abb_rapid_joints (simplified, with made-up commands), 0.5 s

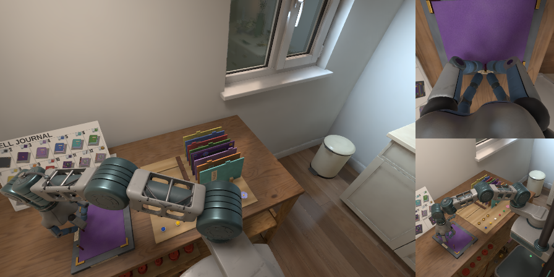R joints -10 -55 64 47 8 74 -79, 456 488 86, 1 -8 -100, -72 69 -6, 20, tips 0 -20 157, 20 0 156, 0 19 157, -19 0 157. Torso joints 579. Base. Camera 17 137 795, 69 -24 -69, -33 -94 0
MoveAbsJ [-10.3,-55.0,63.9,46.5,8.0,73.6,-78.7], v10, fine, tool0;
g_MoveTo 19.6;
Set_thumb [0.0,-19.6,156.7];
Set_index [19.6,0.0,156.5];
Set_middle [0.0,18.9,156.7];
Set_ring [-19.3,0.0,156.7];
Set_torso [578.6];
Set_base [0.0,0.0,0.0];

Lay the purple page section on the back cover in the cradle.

MoveAbsJ [19.3,-77.4,48.5,65.6,-1.3,67.5,-51.7], v300, fine, tool0;
g_MoveTo 9.1;
Set_thumb [0.0,-17.3,155.7];
Set_index [15.8,0.0,155.1];
Set_middle [0.0,14.3,155.4];
Set_ring [-14.3,0.0,155.4];
Set_torso [579.7];
